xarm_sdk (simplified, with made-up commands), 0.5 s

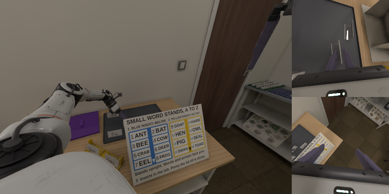R 562 35 521, 40 6 -91, 14 -99 0, 128. L 424 603 37, 37 -46 -81, -29 -88 38, 24. Base. Camera 130 68 588, 57 65 -50, 75 -66 0
right.set_servo_cartesian([562.1, 35.4, 520.6, 180.0, -24.1, 8.0])
right.set_gripper_position(850)
left.set_servo_cartesian([423.7, 603.0, 37.0, 155.0, -27.2, -6.2])
left.set_gripper_position(159)
base.move(0.0, 0.0, 0.0)

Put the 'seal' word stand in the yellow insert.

right.set_servo_cartesian([561.6, 35.3, 520.9, 180.0, -24.1, 8.0])
left.set_servo_cartesian([425.5, 600.6, 33.5, 155.4, -27.5, -6.4])
left.set_gripper_position(0)
base.move(-0.2, 0.0, 0.0)
